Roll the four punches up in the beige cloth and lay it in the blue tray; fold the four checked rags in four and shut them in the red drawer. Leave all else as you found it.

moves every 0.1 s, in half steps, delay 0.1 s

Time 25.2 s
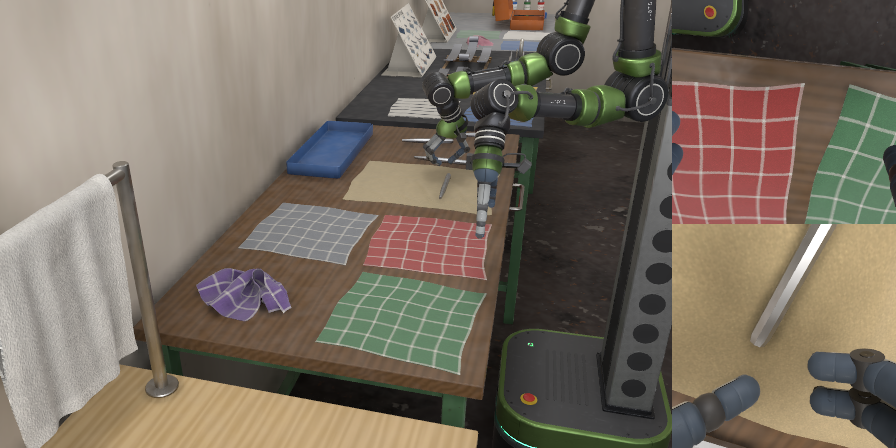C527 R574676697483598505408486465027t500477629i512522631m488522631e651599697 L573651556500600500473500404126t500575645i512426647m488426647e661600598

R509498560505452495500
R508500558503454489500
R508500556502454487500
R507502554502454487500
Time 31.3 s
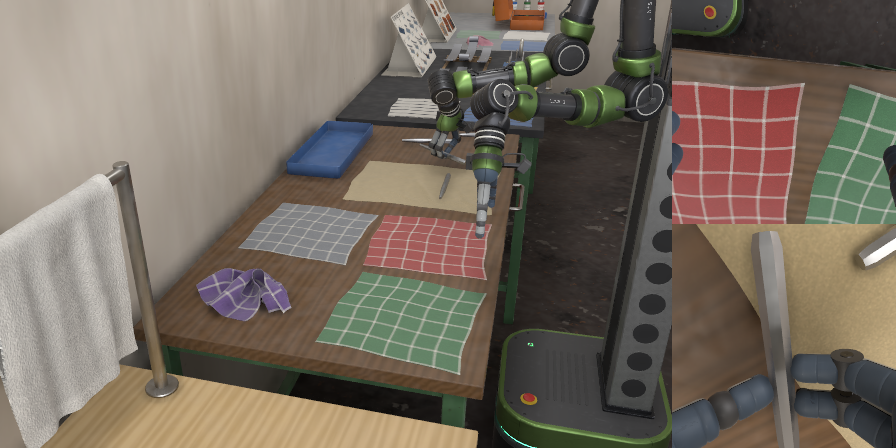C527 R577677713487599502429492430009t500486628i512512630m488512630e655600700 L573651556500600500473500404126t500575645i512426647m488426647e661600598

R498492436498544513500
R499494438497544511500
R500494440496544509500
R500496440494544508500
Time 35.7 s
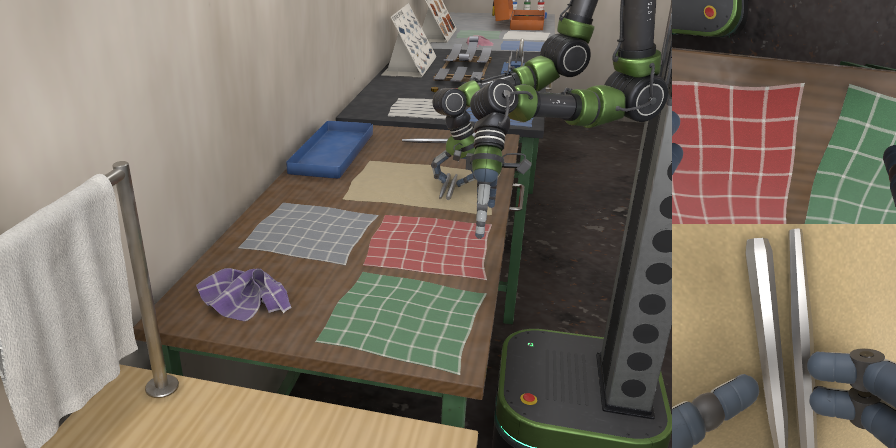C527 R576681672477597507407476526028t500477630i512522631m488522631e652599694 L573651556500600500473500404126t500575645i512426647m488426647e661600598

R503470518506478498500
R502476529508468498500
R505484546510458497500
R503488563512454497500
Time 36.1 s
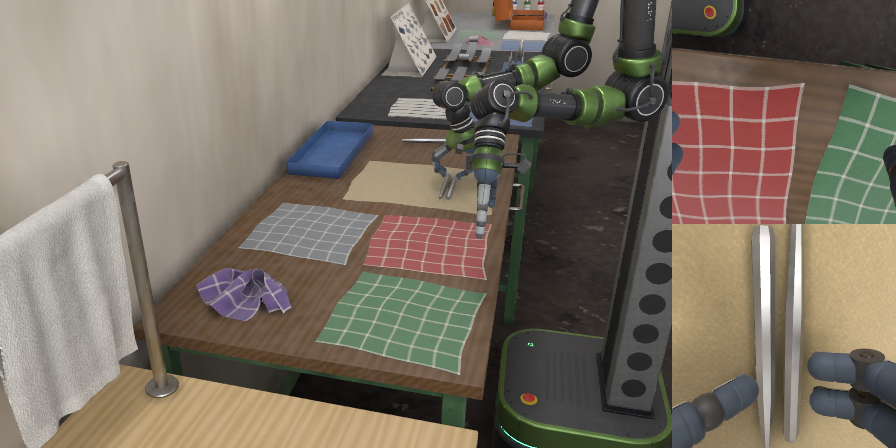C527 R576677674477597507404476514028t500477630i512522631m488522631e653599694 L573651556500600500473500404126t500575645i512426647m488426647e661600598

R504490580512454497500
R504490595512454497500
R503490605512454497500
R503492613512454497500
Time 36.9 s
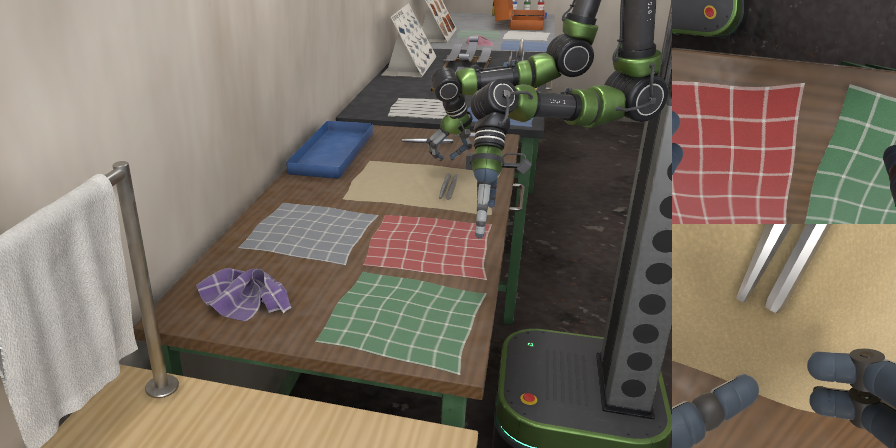C527 R576675704477597506409480465028t500477630i512522631m488522631e657600698 L573651556500600500473500404126t500575645i512426647m488426647e661600598

R503498612511454495500
R501498606509454493500
R499500600508454492500
R499500598506454490500
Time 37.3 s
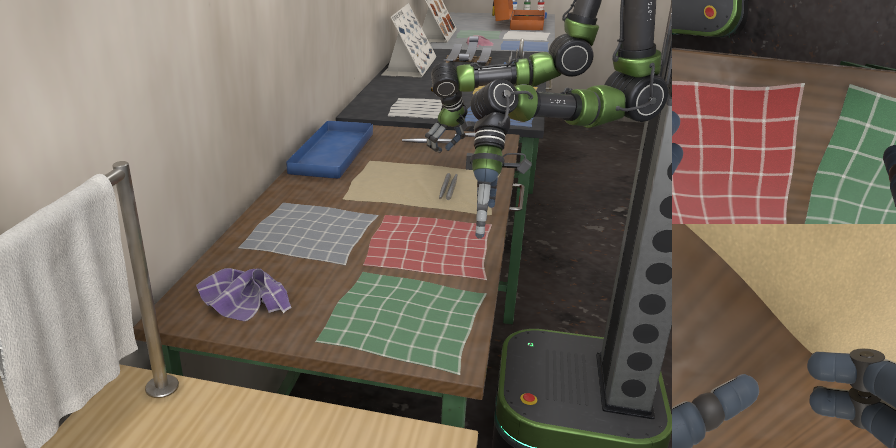C527 R576675721478597505419485443028t500477630i512522631m488522631e658601700 L573651556500600500473500404126t500575645i512426647m488426647e661600598

R498500596505454488500
R498502594503454489500
R498502594503454489500
R497502592503454489500
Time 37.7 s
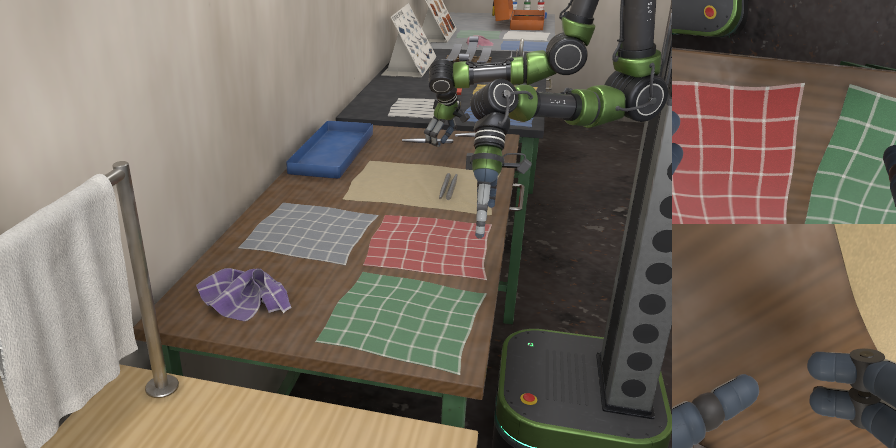C527 R575675735483599502435490425028t500477630i512522631m488522631e656600703 L573651556500600500473500404126t500575645i512426647m488426647e661600598

R497504592504456486500
R495504593504456486500
R497506592504456486500
R495506593503454489500
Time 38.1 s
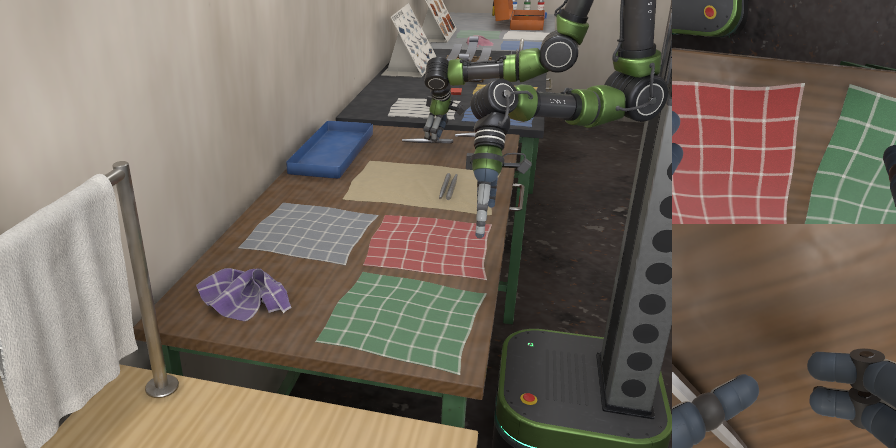C527 R575676749490600500454495411028t500477630i512522631m488522631e652599706 L573651556500600500473500404126t500575645i512426647m488426647e661600598

R495506591503454489500
R494506589503454489500
R497506578503460489500
R497506561504468491500
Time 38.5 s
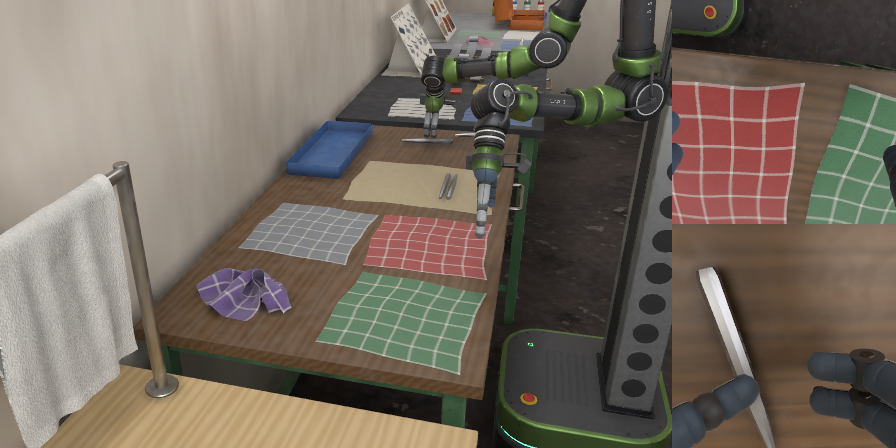C527 R574677765498600499479498402028t500477630i512522631m488522631e646597713 L573651556500600500473500404126t500575645i512426647m488426647e661600598

R500504537
R500500521
hold
hold
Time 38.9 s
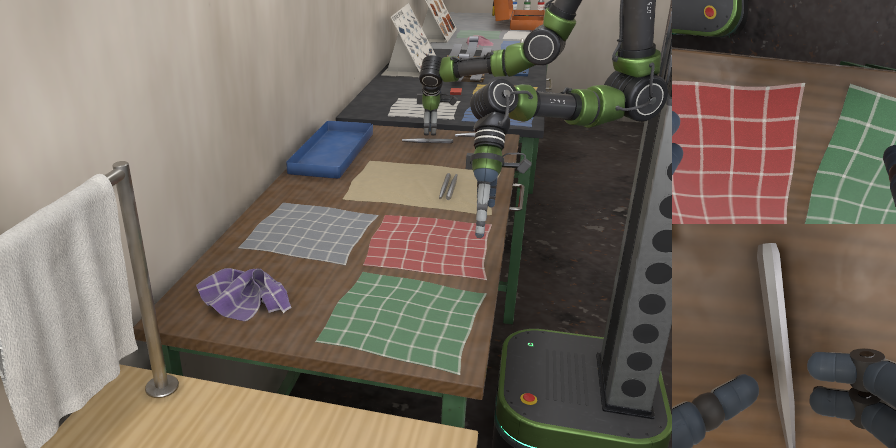C527 R573678770500600500487500401028t500477630i512522631m488522631e644596715 L573651556500600500473500404126t500575645i512426647m488426647e661600598

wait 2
R502504499
R502512499
R501520498
R499528498
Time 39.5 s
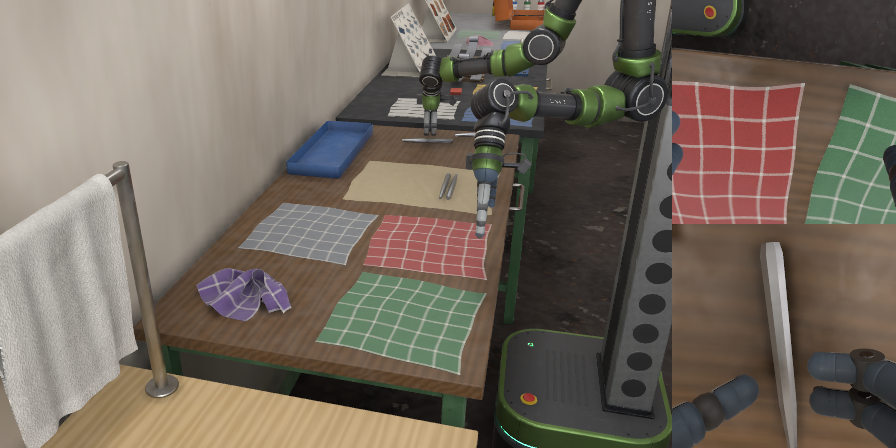C527 R573678770500600500487500401028t500477630i512522631m488522631e644596715 L573651556500600500473500404126t500575645i512426647m488426647e661600598

R499532498
R500534500
R502530499
R502524499
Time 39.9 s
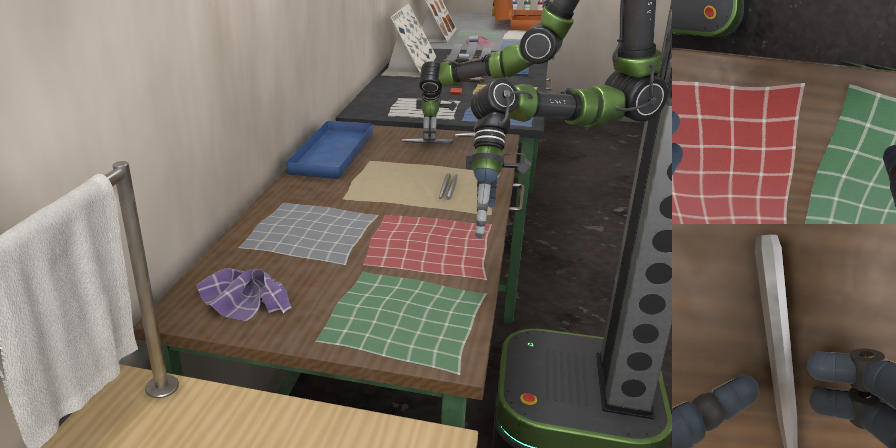C527 R573683770500600500487500401028t500477630i512522631m488522631e642595716 L573651556500600500473500404126t500575645i512426647m488426647e661600598

R502514499
hold
hold
hold
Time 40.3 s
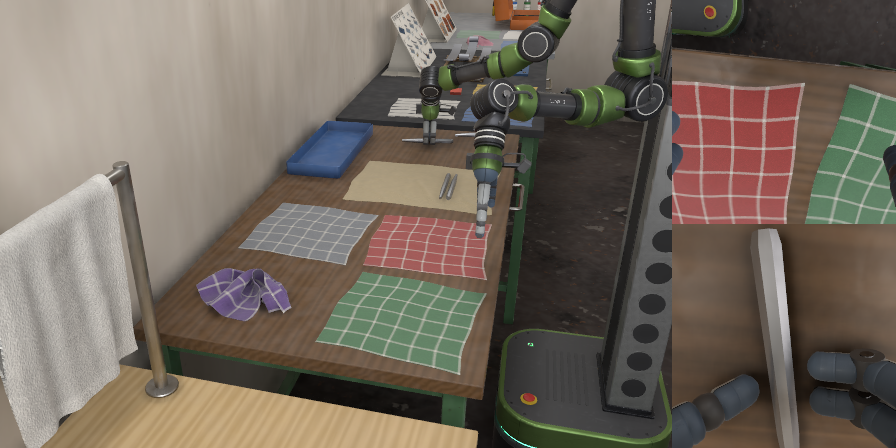C527 R573686770500600500487500401028t500477630i512522631m488522631e641594716 L573651556500600500473500404126t500575645i512426647m488426647e661600598

Rt500504500i500496500m500496500
Rt500505500i500495500m500495500
Rt500505500i500495500
Rt500505500i500495500m500495500
Rt500505500i500495500m500495500
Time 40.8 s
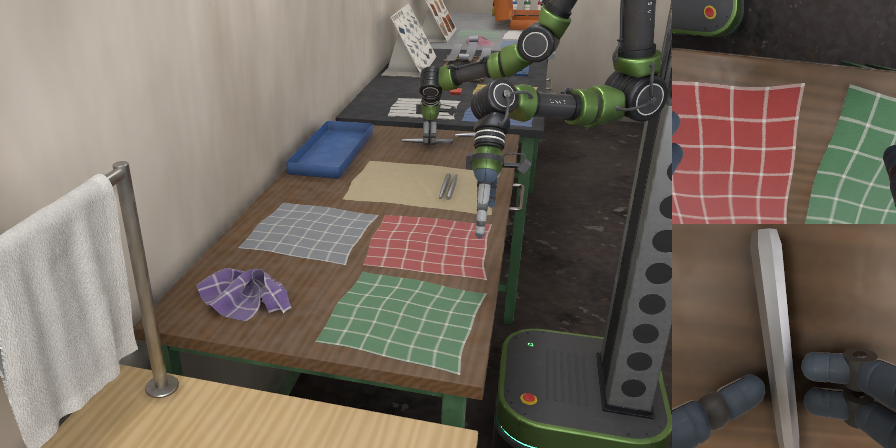C527 R573686770500600500487500401020t500481629i512518631m488518631e641594716 L573651556500600500473500404126t500575645i512426647m488426647e661600598

Rt500505500i500495500m500495500
Rt500505500i500495500m500495500
Rt500499500i500495500m500495500
Rt500502499i500498499m500498499
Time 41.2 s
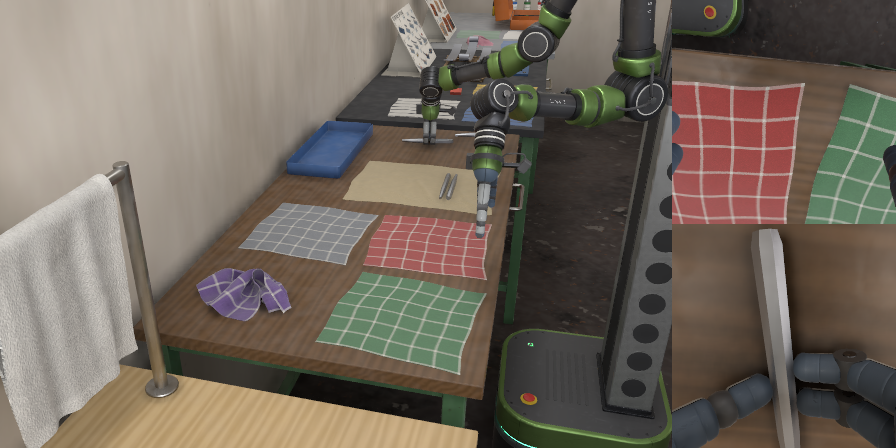C527 R573686770500600500487500401011t500485629i512513631m488513631e641594716 L573651556500600500473500404126t500575645i512426647m488426647e661600598

Rt500506496i500496497m500497497
Rt500509494i500495496m500496496
Rt500509495
Rm500494497
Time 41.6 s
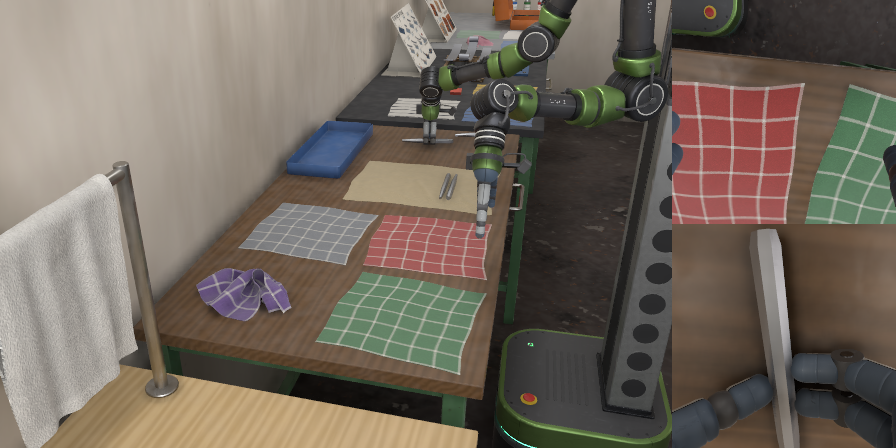C527 R573686770500600500487500401009t500486628i512512630m488512630e641594716 L573651556500600500473500404126t500575645i512426647m488426647e661600598

Rt500507497m500494498
hold
hold
R500494500
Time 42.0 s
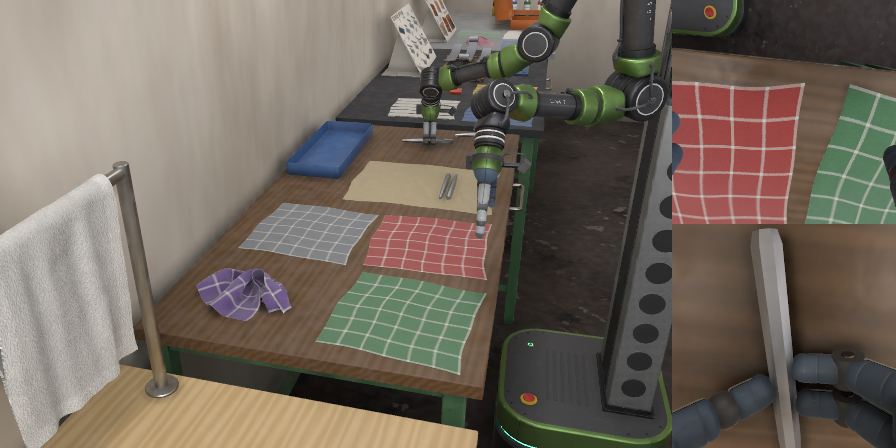C527 R573686770500600500487500401009t500486628i512512630m488513630e641594716 L573651556500600500473500404126t500575645i512426647m488426647e661600598

R500488500
R502480499
R501474498
R503472497499506502500
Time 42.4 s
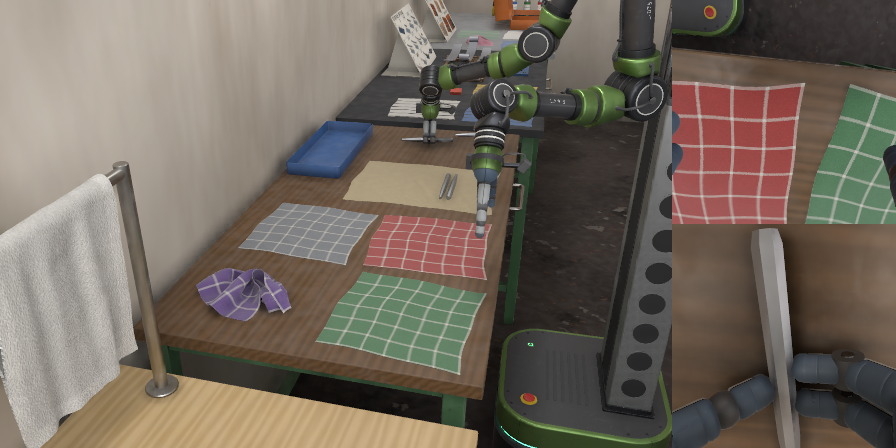C527 R573685770500600500487500401009t500486628i512512630m488513630e641594716 L573651556500600500473500404126t500575645i512426647m488426647e661600598

R502472493499514504500
R503474482498526509500
R503476468499534511500
R505478451499540511500
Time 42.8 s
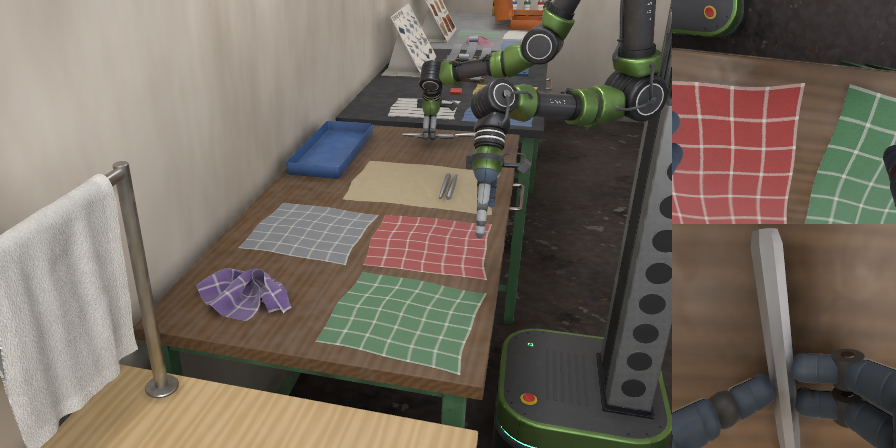C527 R573681768497600500477499403009t500486628i512512630m488513630e644596714 L573651556500600500473500404126t500575645i512426647m488426647e661600598

R506478434498544513500
R508480417498546513500
R506480405498546513500
R508482396498546513500
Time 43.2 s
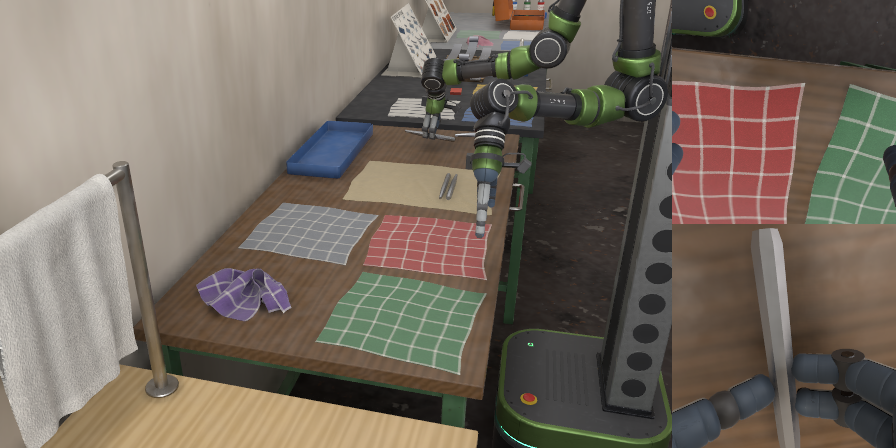C527 R574678759490600500458496409009t500486628i512512630m488512630e647597711 L573651556500600500473500404126t500575645i512426647m488426647e661600598

R506482390498546513500
R507484384498546513500
R508486381497544511500
R508488381497544511500
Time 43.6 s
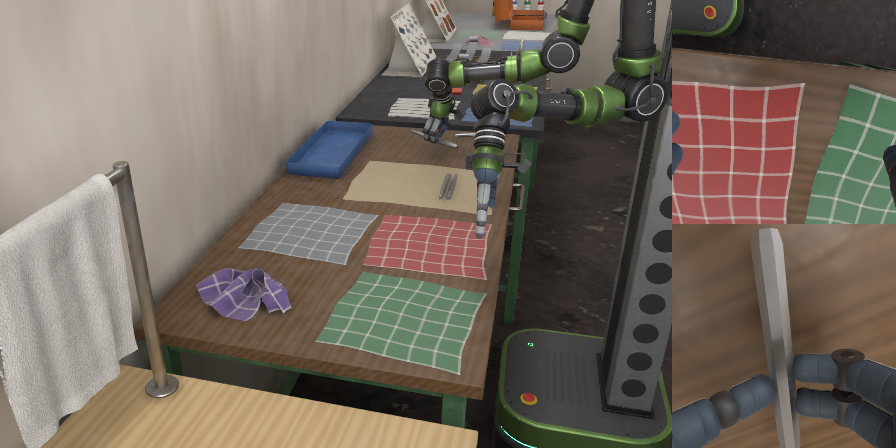C527 R574676742484599503438492422009t500486628i512512630m488512630e653599705 L573651556500600500473500404126t500575645i512426647m488426647e661600598

R507492384495544512500
R506494390495546512500
R506496396494546508500
R505496399493546504500
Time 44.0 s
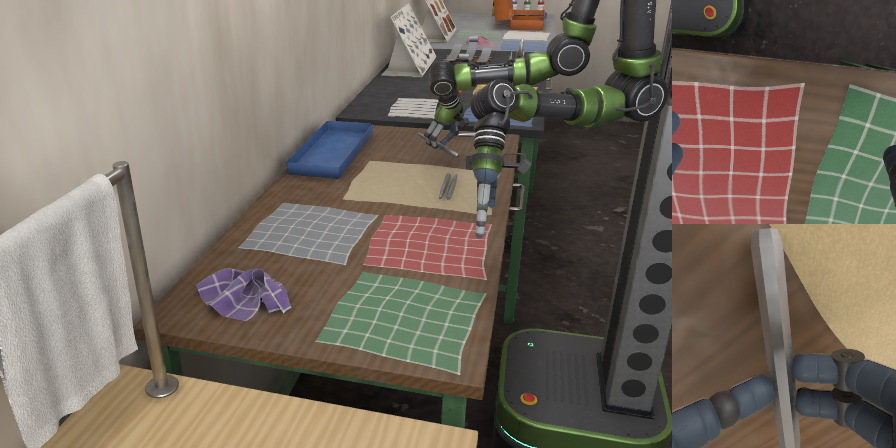C527 R575675725478597506422486439009t500486628i512512630m488512630e657600702 L573651556500600500473500404126t500575645i512426647m488426647e661600598

R503498399492546500500
R502500396489546499500
R501500394489546497500
R502500391488546495500
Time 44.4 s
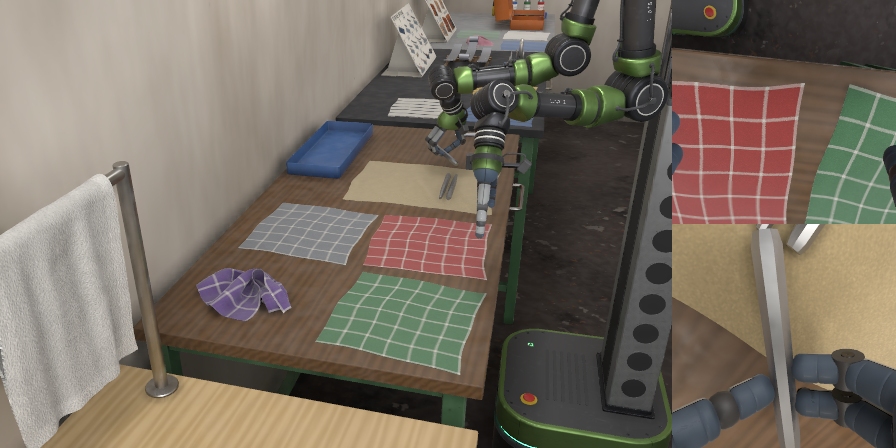C527 R575675709479597508410484460009t500486628i512512630m488512630e656600699 L573651556500600500473500404126t500575645i512426647m488426647e661600598

R503500393488546495500
R504502395488546495500
R503502399489546497500
R502504406488546495500
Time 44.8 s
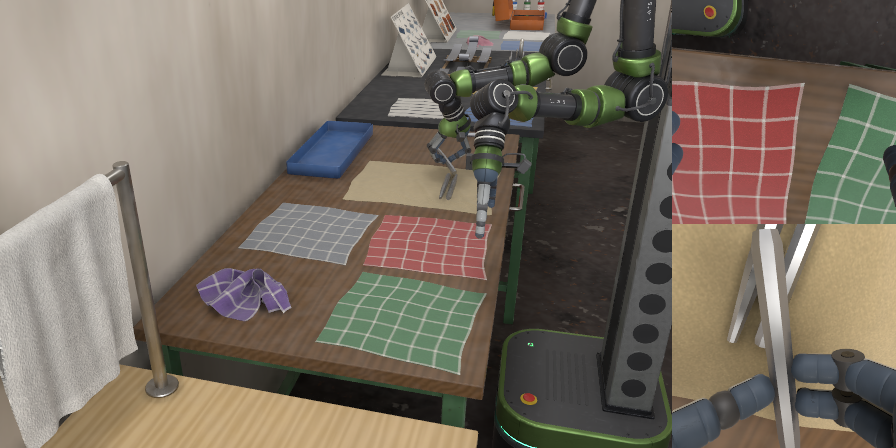C527 R575675693483598507403484484009t500486628i512512630m488512630e652599697 L573651556500600500473500404126t500575645i512426647m488426647e661600598

R500502413488546495500
R499504423486546496500m500494496
R498504434487544498500
R498508449488538495500
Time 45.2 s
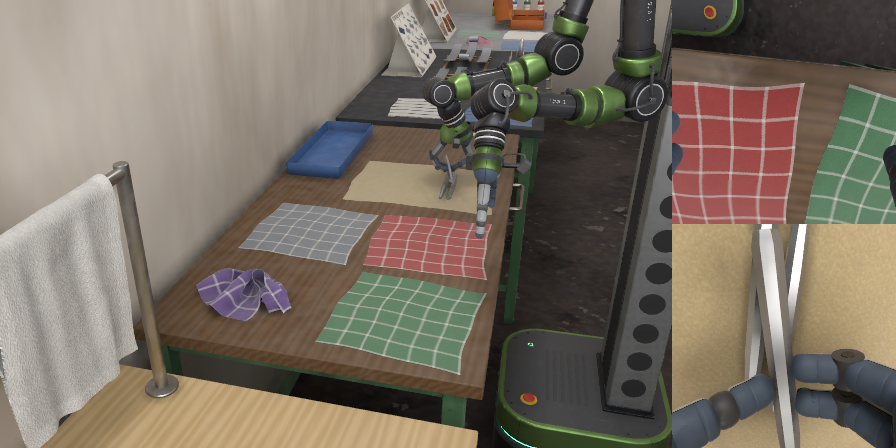C527 R575676680487599506401486509009t500486628i512512630m488512630e648598695 L573651556500600500473500404126t500575645i512426647m488426647e661600598

R497512461491530492500
R496518472492522488500
R496524478492514486500
R498526486494510485500
